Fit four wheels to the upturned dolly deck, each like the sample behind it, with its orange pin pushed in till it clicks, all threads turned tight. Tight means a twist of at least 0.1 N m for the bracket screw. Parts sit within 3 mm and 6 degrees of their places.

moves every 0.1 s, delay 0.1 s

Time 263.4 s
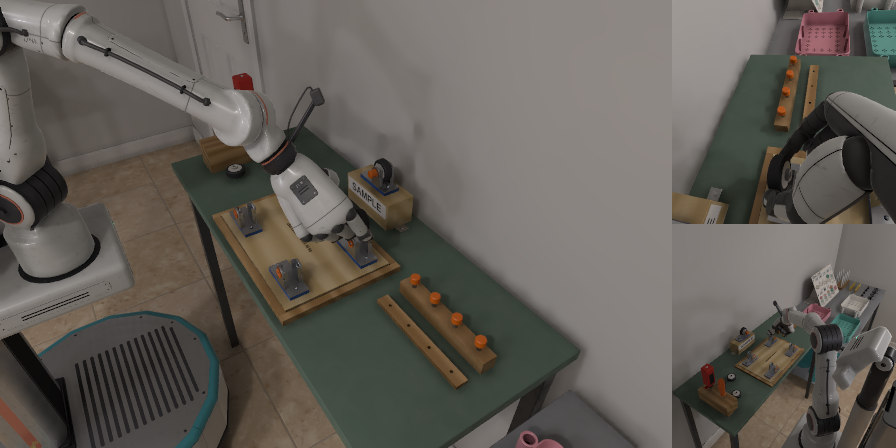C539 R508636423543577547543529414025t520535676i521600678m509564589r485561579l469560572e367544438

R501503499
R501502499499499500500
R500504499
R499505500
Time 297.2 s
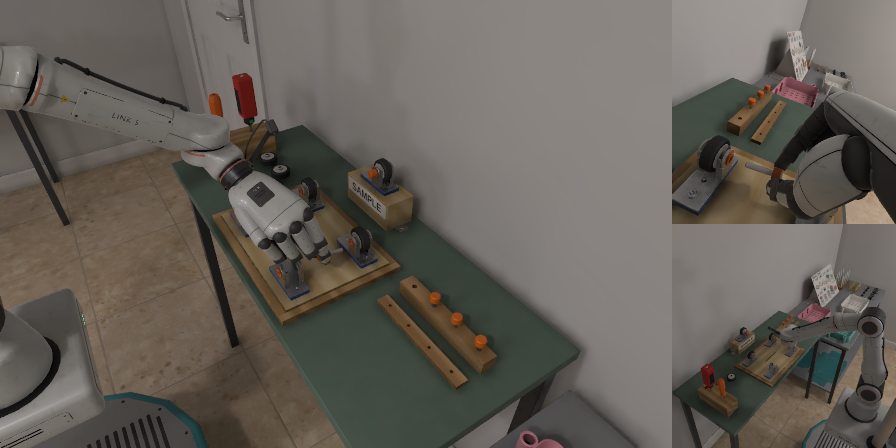C539 R489645411544590504551479417002t522550676i523582678m509564590r485561579l469559572e370542379

R505501503503502498500
hold
hold
hold
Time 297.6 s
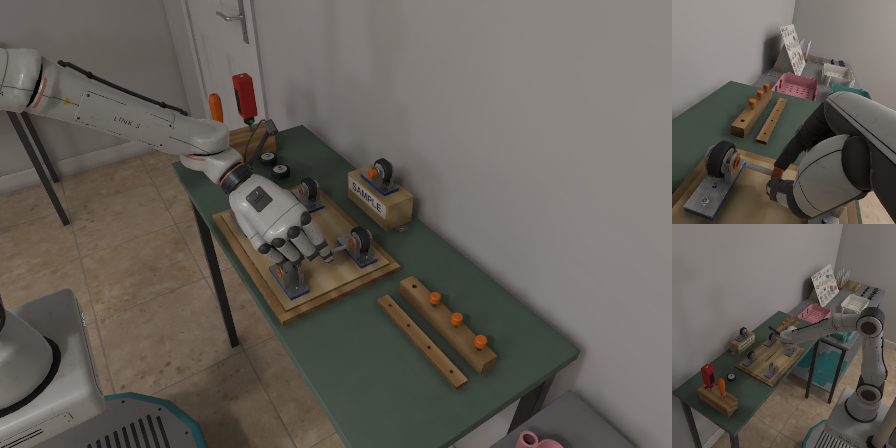C539 R490646413548587508547482414002t522550676i523582678m509564590r485561579l469559572e371543380

hold
R502498501501498500500
R504498502501496499500
R504499501
R504499501500498499500
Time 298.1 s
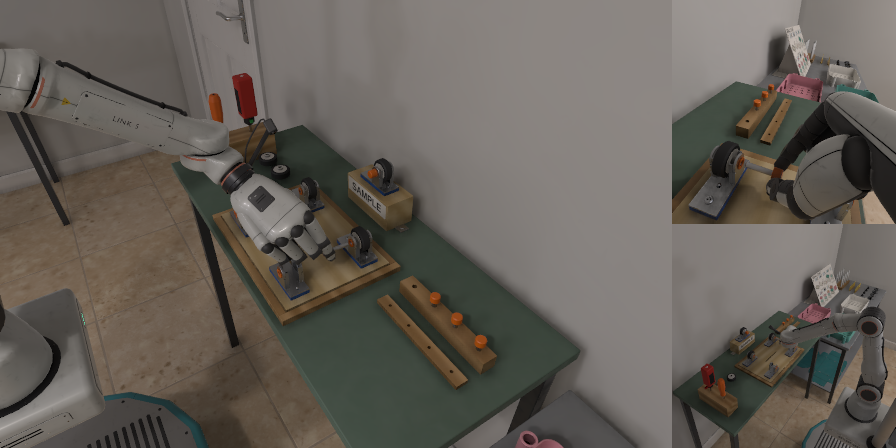C539 R491646414549587511550482415002t522550676i523582678m509564590r485561579l469559572e371543380

R504499502
R504499502
R504499502
R503499501
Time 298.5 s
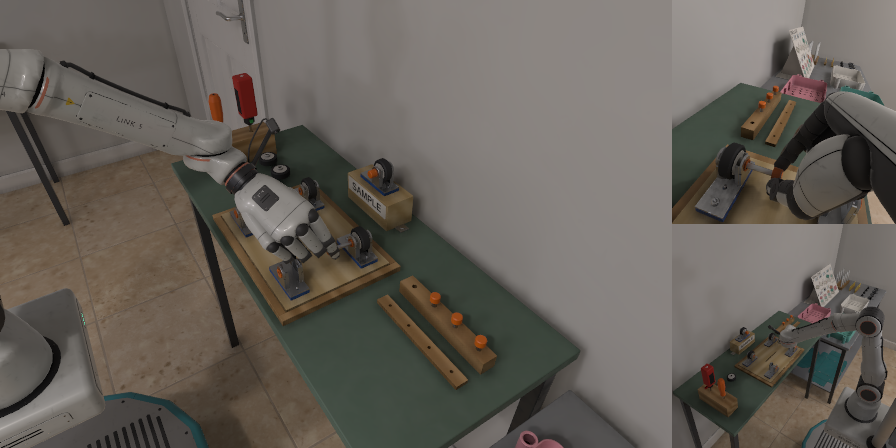C539 R493646415549586511551482416002t522550676i523582678m509564590r485561579l469559572e372543380

R502499501
hold
hold
R499499499
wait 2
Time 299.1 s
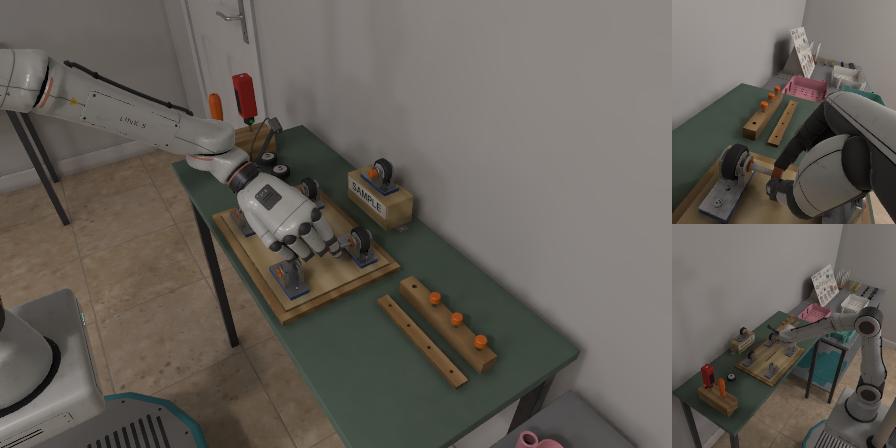C539 R494646415549586511551482416002t522550676i523582678m509564590r485561579l469559572e373543381

R503499501
R507499504
R510499505
R511499506
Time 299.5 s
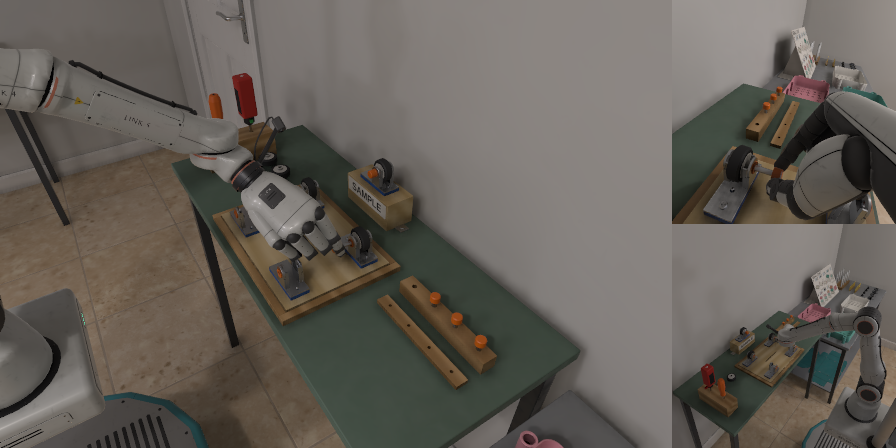C539 R496646416549587511551482416002t521550676i523582679m509564590r485561579l469559572e374544382

R512499507
R512499507
R511499506
R510498506
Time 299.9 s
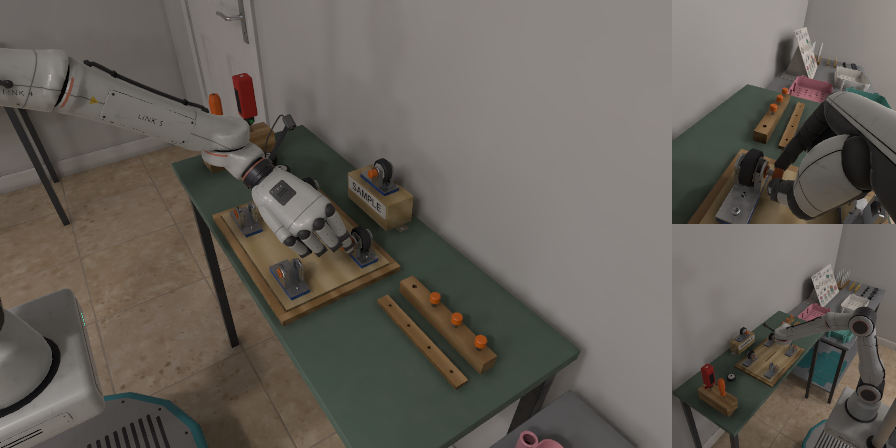C539 R501646419549587511551482416001t520550676i523582679m509564590r485561579l469559572e378545384

R509499506
R508498505t507528490
Rt505528489
R506499504
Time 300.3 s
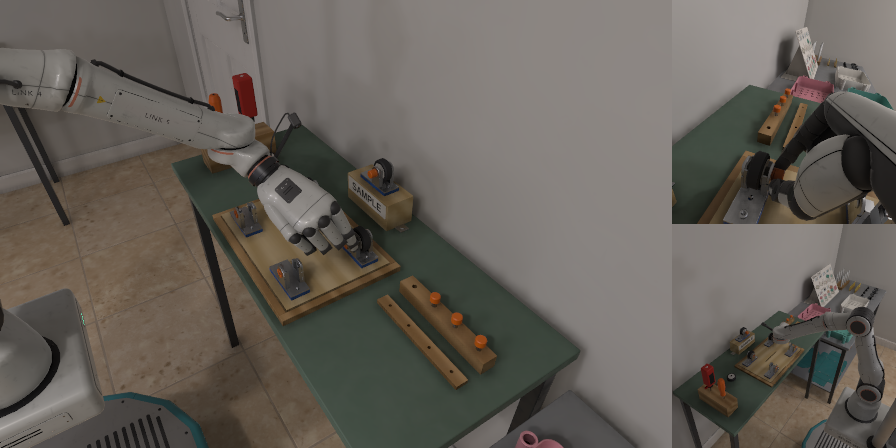C539 R502646420548587510550482416001t519550676i522582678m509564590r485561579l469559572e380546386

hold
hold
R507499505
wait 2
R503498503t505521493i504477491
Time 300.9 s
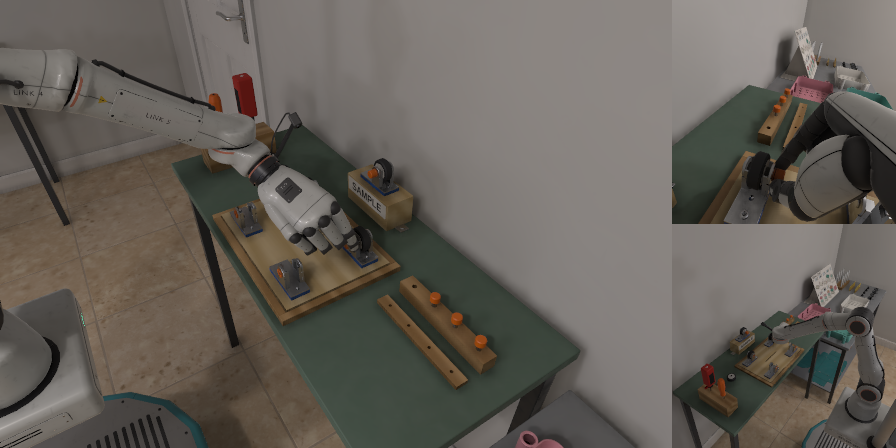C539 R503646420549587510550482415001t518550675i522582678m509564590r485561579l469559572e380546386

R500498501t501507498i501492498
R500497500t500499500i500501500l500500501
Rt500499500i500501500l500500501
R500497501t500499500i500501500l501500500
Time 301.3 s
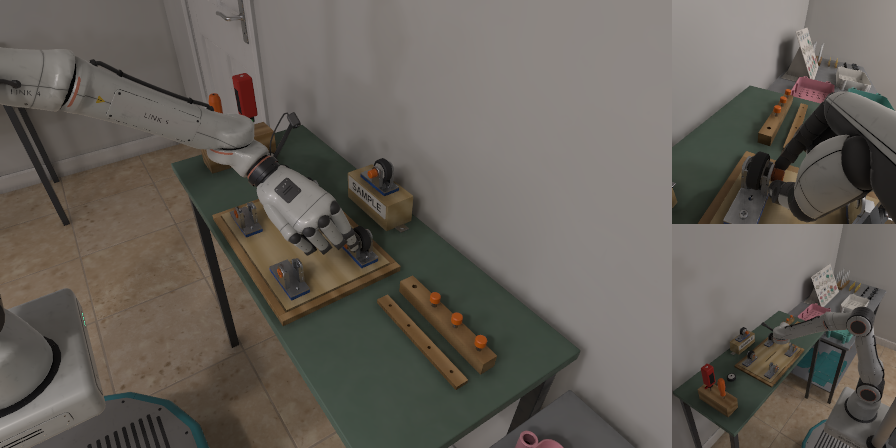C539 R502646420549587511551482416004t518548676i522584679m509564590r485561579l468559572e379546385

R499496500t500498500i500502500l501500500
R497492498t500494500i499506499m500499502r500499502l501499501
R494488496t502489500i499512498m500501505l500500504
R491483494497499502500t503492500i499510499m500499506r501497508l500499505
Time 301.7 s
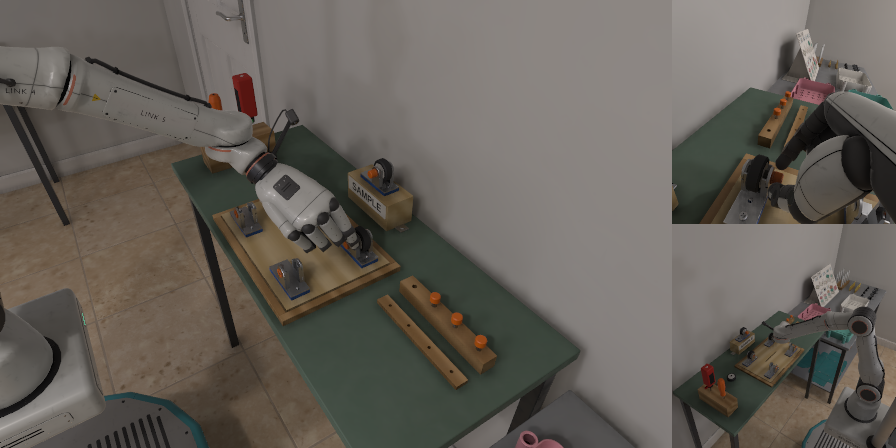C539 R502643420549586511551482416011t518544676i522589678m509563591r485560581l469559573e378545385

R491478493494496504500i500505500m500496507r500498505l502496506
R499478490489493507500t502499501m500499508r501496506l502497507
R508481487485491509500m500500507r500498505
R518490486482490511500i500499500m499502505l500501504
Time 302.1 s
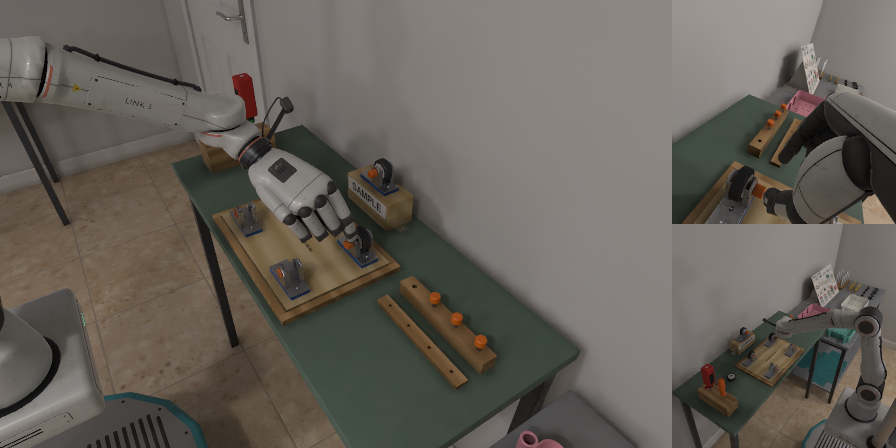C539 R500635416542591503559475423020t521537676i522597678m509561600r486556588l470555581e374543381

R525497486480489512500m499500503r500500503l500500502
R526502489479488513500m500500503r500501502l500500502
R526503489478487513500m500500502r500501502
R524504489478487512500r500501502
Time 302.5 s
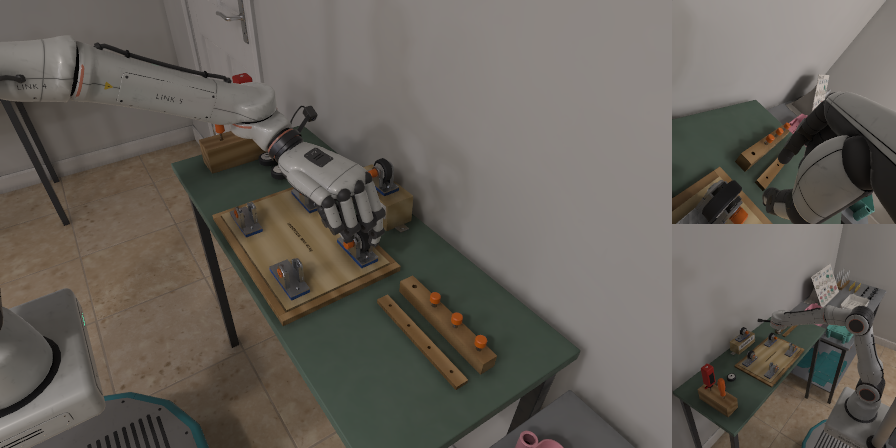C539 R510634409526594480576467444020t521537677i522597678m509561605r486556592l469556584e382547384

R522504489479487512500
R522504489479486512500
R522503488478487512500
R521504487478487512500
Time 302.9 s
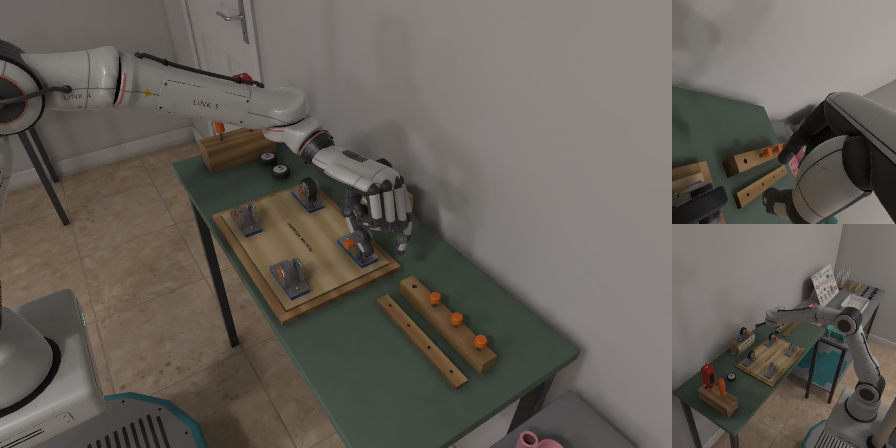C539 R520635403515587453591469473020t521537677i522596678m509561605r486557594l469556585e392552389

R521506487479487511500
R521507486479486512500
R521508485479487512500
R522509483480488511500
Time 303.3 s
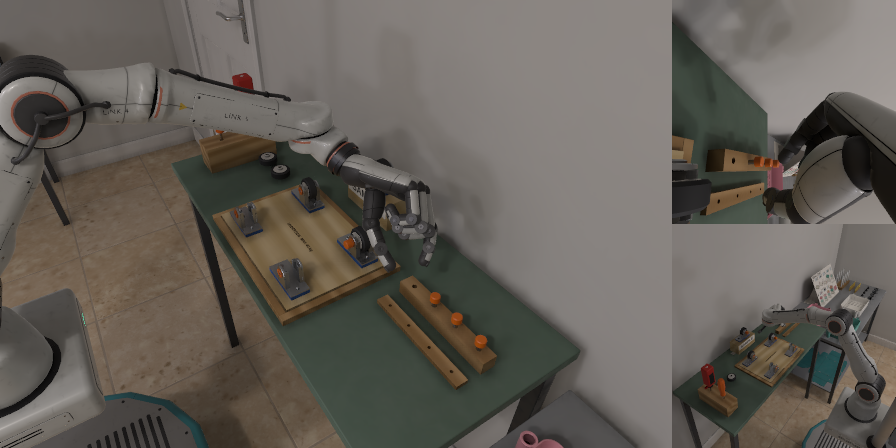C539 R530637396512569429598483500020t521537677i522596678m509561605r486557594l469556585e402559392

R522510483482488510500
R518509486486490508500
R512506489490493505500
R506503494
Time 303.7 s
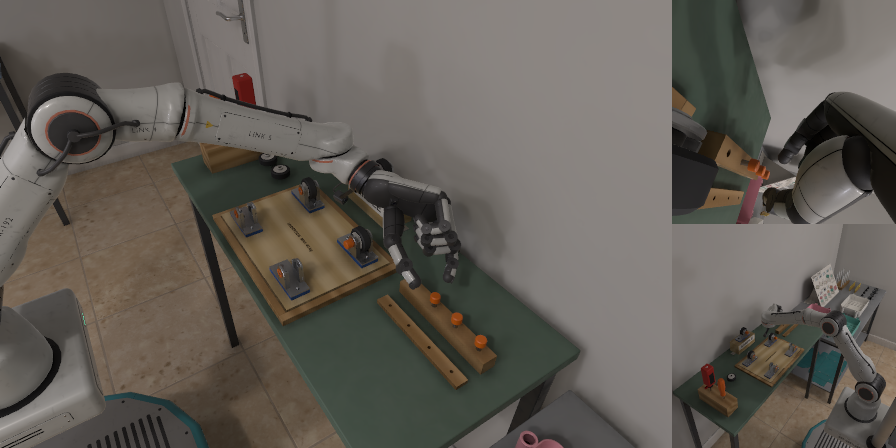C539 R539641389515551415599499517020t521537677i522596678m509561605r486557594l469556585e409566393

R501500498499499500500
hold
hold
R499506500
R499513501
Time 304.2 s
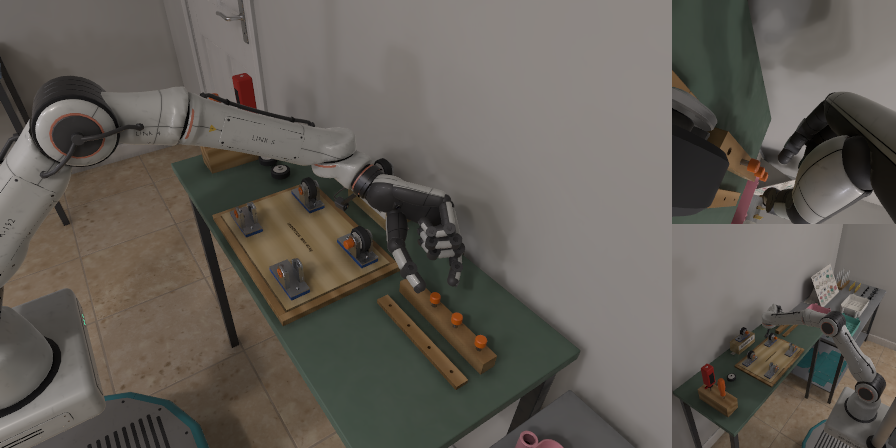C539 R540641388516549414598500519020t521537677i522596678m509561605r486557594l469556585e411567393

R499516501
R499515500500499499500
R499511499
R499508499
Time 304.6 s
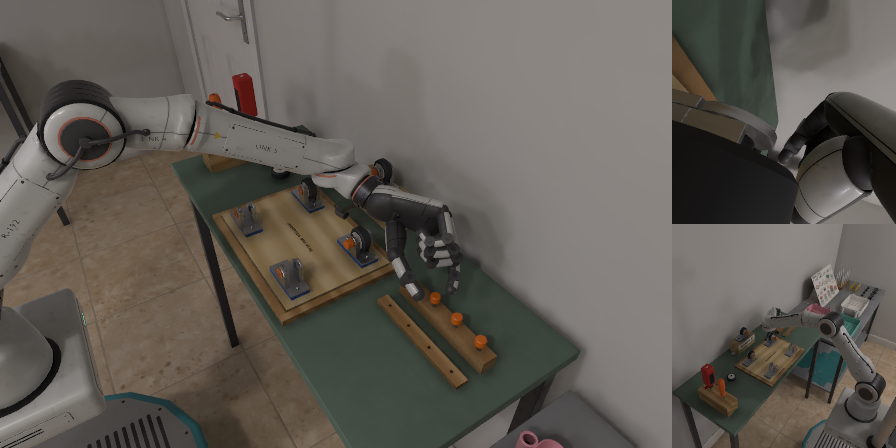C539 R540647389517549414598500519020t521537677i522596678m509561605r486557594l469556585e412569394

R499503500
hold
R499499500
hold
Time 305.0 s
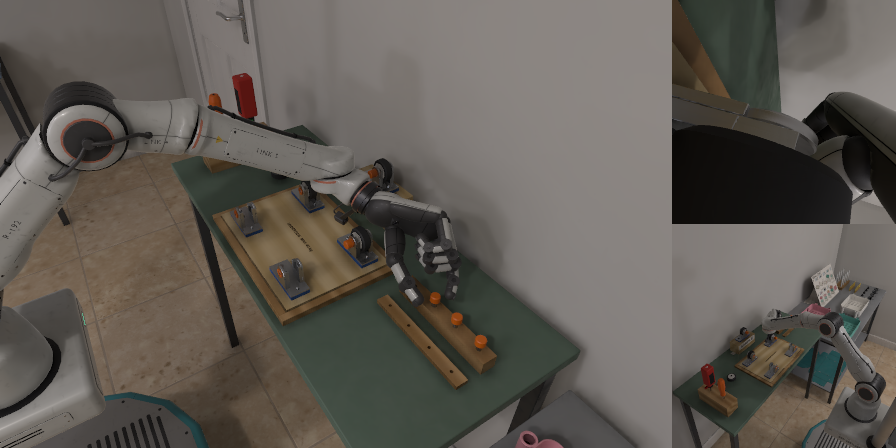C539 R540650389517549414598499520020t521537677i522596678m509561605r486557594l469556585e413569394

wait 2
Rt500506500i499496500
hold
Rt500506500i500495500
Rt500505500i500495500
Rt500505500i500495500
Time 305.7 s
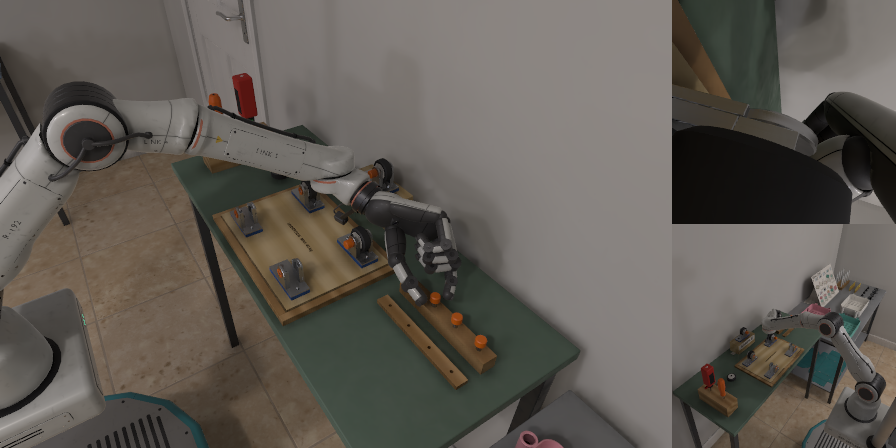C539 R540650389517549414598499520012t521544677i522592678m509561605r486557594l469556585e413570394

Rt500505500i500495500
Rt500505500i501495500
Rt500505500i501495500
Rt500505500i501494500
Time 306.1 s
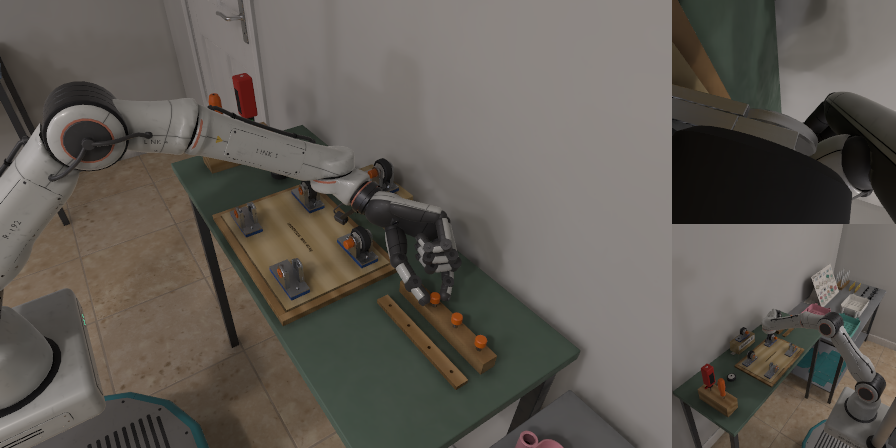C539 R540650389517549414598499520003t521549677i522586678m509562605r486557594l469556585e413570394

Rt501510497i501490497m500500498r500500498l501500498
Rt502521492i503479492m500500495r500500496l501500496
Rt503530488i505471488r500500496
R499498499t503529488i505473488m500500495r500500496l501501496
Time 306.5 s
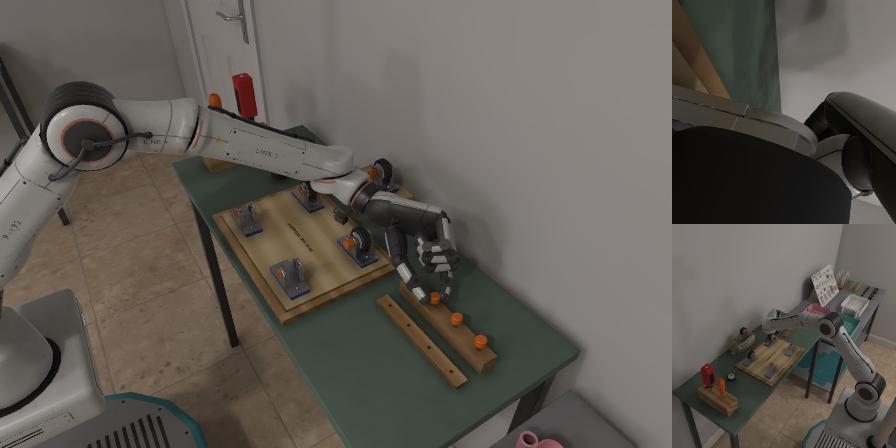C539 R540650389517549414598499520000t522551677i522584678m509562602r486557591l470556582e413569394

R499496499t503530488i505471488m500500496r500500496l501501496
R499492499m500500496r500500496
R499488500m500500496r500501496l500501497
R499485500m500500496r499501496l500501497
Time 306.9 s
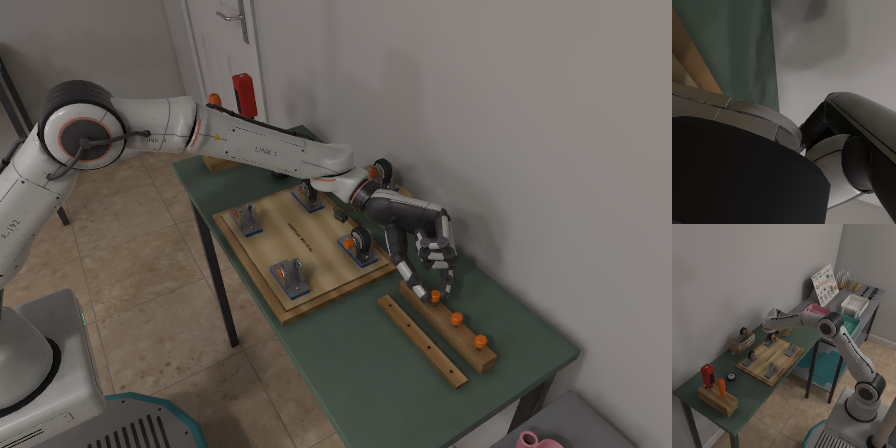C539 R540648389517549414598499520000t522552676i522584678m509562597r486557586l470557578e412569394

R499483500m500500496r499501496l500501497
R500484500m500500496l500501497
R500487500m500500496r500502498
R499491499m500501497r500502498l500501498
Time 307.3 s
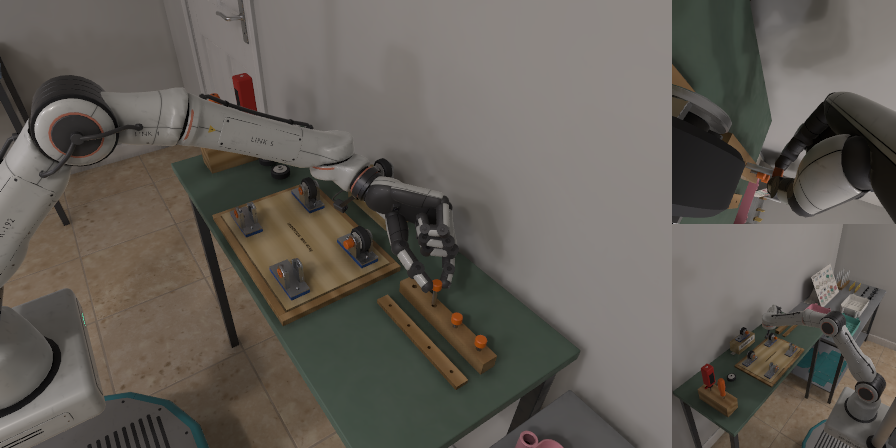C539 R540641389517549414598499520000t521552676i522584678m509563592r486558581l469559574e410567393

R499495499
Rm500501499r499502499
hold
hold
R496493503502501499500
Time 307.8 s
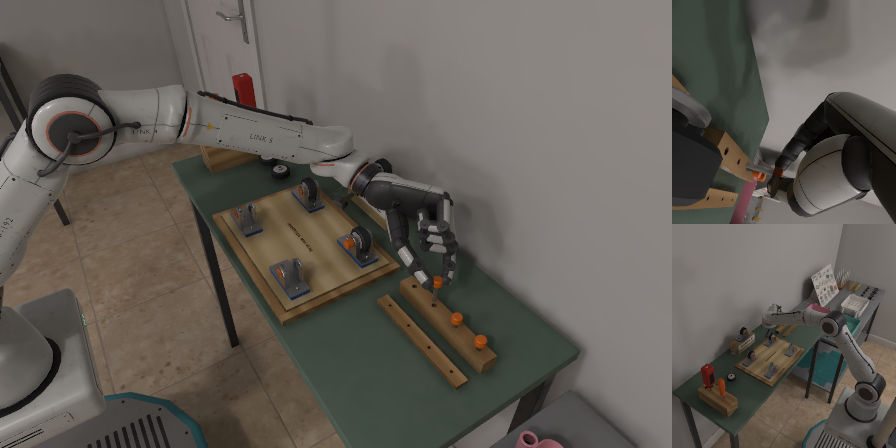C539 R540640389517549414598499520001t521552676i522584678m509564590r486560580l469559572e410566393

R491487507503502498500
R482483515506503496500
R473484522510504494500
R466481526512505492500
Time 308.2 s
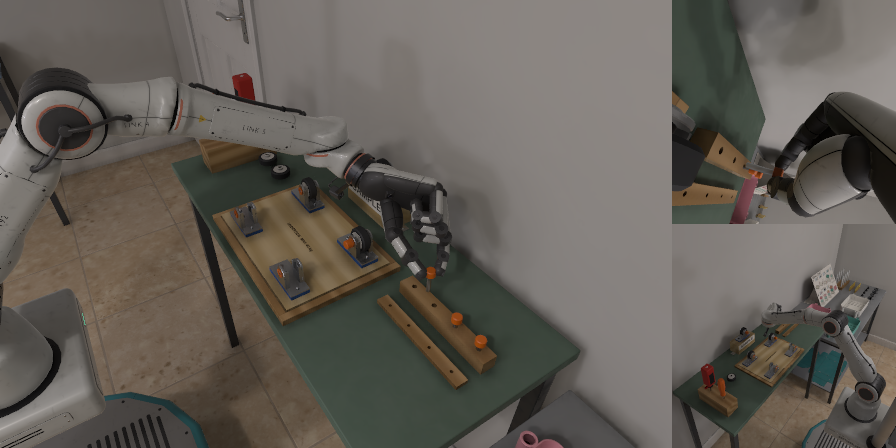C539 R536636392517553417598495517001t521552676i522584678m509564590r485560580l469559572e406563393

R463482527514507492500
R461483527515508492500
R460485525515508492500
R459487525515508492500
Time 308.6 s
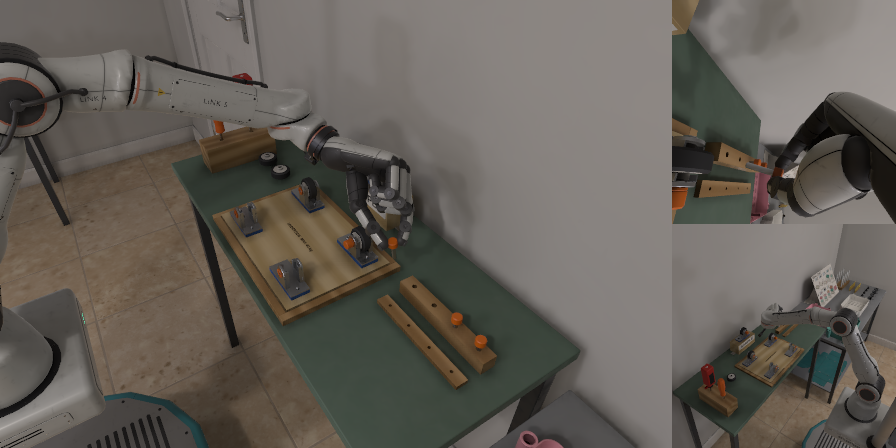C539 R520629405518567428598480506001t521552676i522584678m509564590r485560580l469559572e394554392

R458489524515508492500
R458493524516509493500
R460495523517510493500
R461498523517510492500
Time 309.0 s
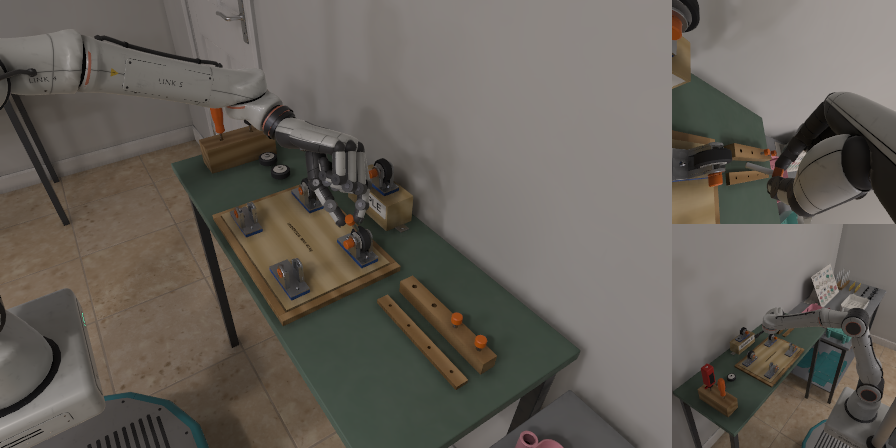C539 R501626416520581444594469489001t521552676i522584678m509564590r485560580l469559572e381547389

R462501523517511492500
R464505524518512492500
R466508525519512492500
R469511526519512492500
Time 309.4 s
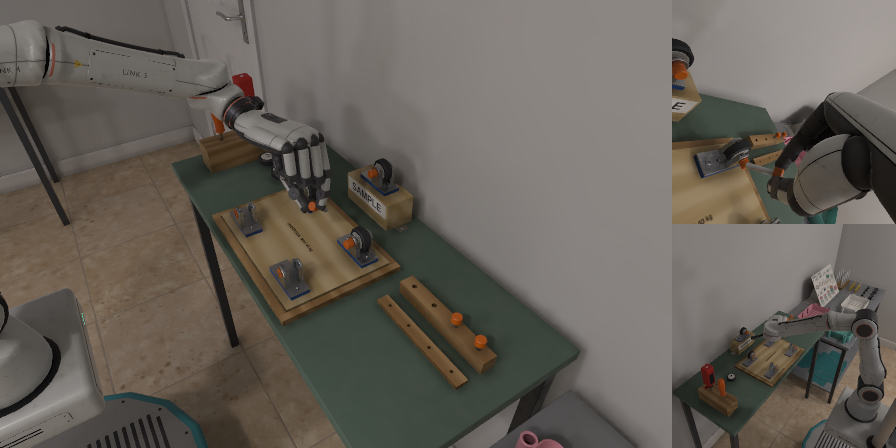C539 R484627428524590465586463465001t521552676i522584678m509564590r485560580l469559572e372544386

R472513527518512492500
R476516528518513492500
R478519529518514492500
R479522529518514492500
